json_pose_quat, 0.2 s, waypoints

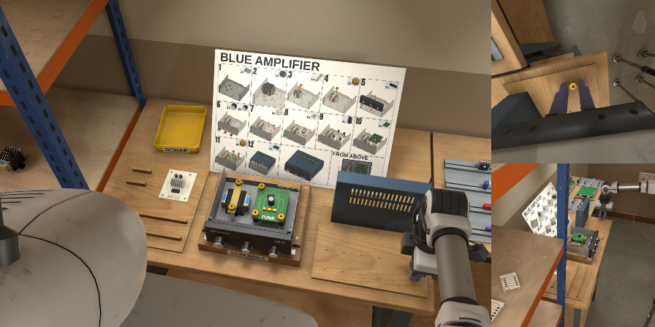R 601 -389 28, 1 0 -100, -100 0 -1, 20. Base. Camera 75 -190 961, 61 17 -77, 21 -98 -4
{"arm": {"position": [0.601, -0.389, 0.028], "rotation": [0.003, -0.707, 0.707, -0.001], "gripper": 0.020}, "base": [0.000, 0.000, 0.000]}

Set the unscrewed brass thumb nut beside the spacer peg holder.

{"arm": {"gripper": 0.023}}
